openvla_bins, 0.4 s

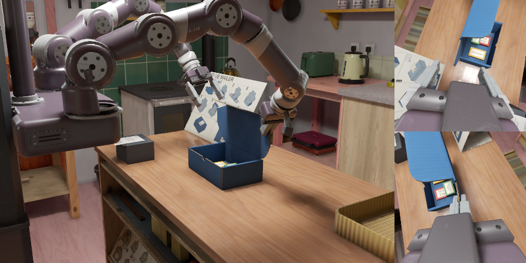R 211 -4 1274, -20 54 82, 95 -10 29, 6. L 45 -118 1530, 46 86 -22, -79 29 -54, 94. Base. Camera 516, -1 -96 -26

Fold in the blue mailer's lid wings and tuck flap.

128 128 128 128 128 128 0 149 156 122 106 125 135 255 128 128 128
